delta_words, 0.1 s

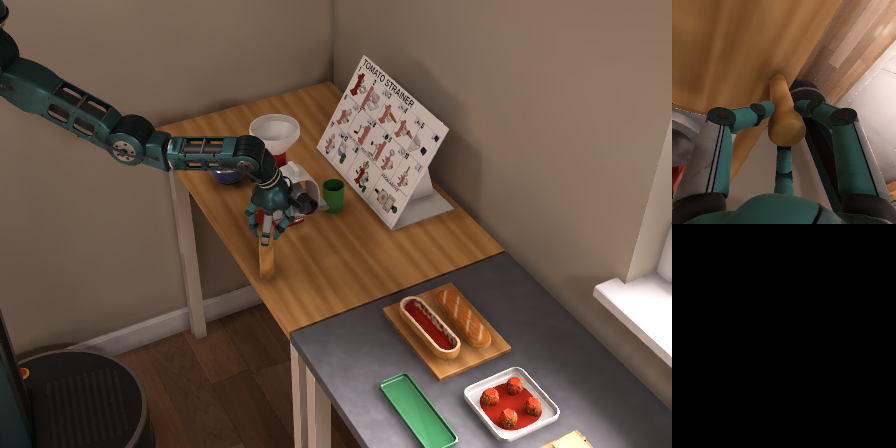R -160 1351 1614, -15 98 -9, -88 -17 -45, 27, tips 0 -22 152, 19 11 152, -19 11 152. Base. Camera 2335, 0 63 78, 100 0 0

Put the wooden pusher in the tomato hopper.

R right 0 close 16t500521490i475485484m527484483 B500500500
